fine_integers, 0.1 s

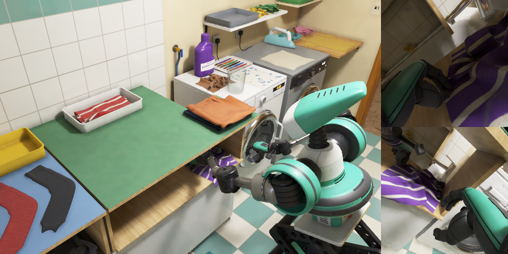R 511 -198 673, 34 4 -94, 94 0 34, 48, tips 15 15 124, 24 79 125, 6 78 125, -10 41 66, -22 39 60. L 763 26 577, 21 -2 -98, -98 0 -21, 0, tips 16 -44 122, 23 -54 124, 6 -53 124, -10 -40 61, -21 -40 56. Base. Camera -225 1017 1791, 59 -58 -55, -70 -71 0
51147,-19781,67271,20390,20540,3963,4816,1515,1533,12408,2373,7865,12500,641,7834,12527,-991,4052,6582,-2174,3933,5976,76291,2612,57688,-21095,21207,-2493,0,1612,-4395,12189,2303,-5446,12416,636,-5330,12363,-986,-4012,6149,-2076,-3985,5567,0,0,0

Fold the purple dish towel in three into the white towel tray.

51157,-19783,67240,20395,20541,3960,4786,1527,1571,12406,2370,7869,12497,636,7855,12522,-992,4052,6585,-2158,3934,5987,76580,4166,57437,-21095,21205,-2486,0,1512,-4095,12289,2296,-5424,12516,635,-5412,12405,-986,-4112,5950,-2076,-3985,5367,6,1,-1
